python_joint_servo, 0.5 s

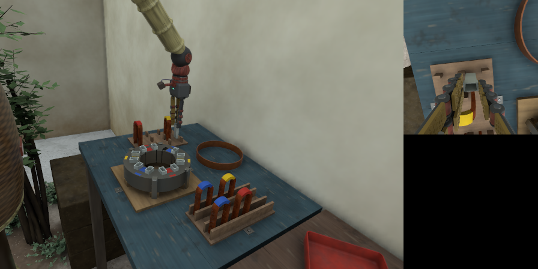R joints -14 60 26 51 0 44 18, 753 177 92, 0 0 -100, -7 -100 0, 25. Torso joints 424. Base. Camera 245 -685 509, 55 72 -42, 82 -56 10
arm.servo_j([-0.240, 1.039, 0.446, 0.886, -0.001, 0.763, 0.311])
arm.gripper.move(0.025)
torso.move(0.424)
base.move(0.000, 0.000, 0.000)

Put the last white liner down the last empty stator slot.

arm.servo_j([-0.220, 0.816, 0.473, 1.041, 0.000, 0.806, 0.386])
arm.gripper.move(0.019)
